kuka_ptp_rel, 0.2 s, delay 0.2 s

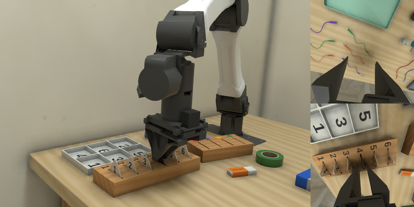R joints 19 27 88 67 90 -67, 419 -222 47, -2 -1 -100, -100 7 2, 20. L joints 1 25 73 82 90 4, 398 293 122, -1 1 -100, -6 100 1, 75. Camera 881 256 311, -66 -71 -23, -74 67 4

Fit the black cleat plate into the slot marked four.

R: PTP_REL {A1 0.00, A2 -0.04, A3 -4.82, A4 4.66, A5 0.00, A6 0.00}
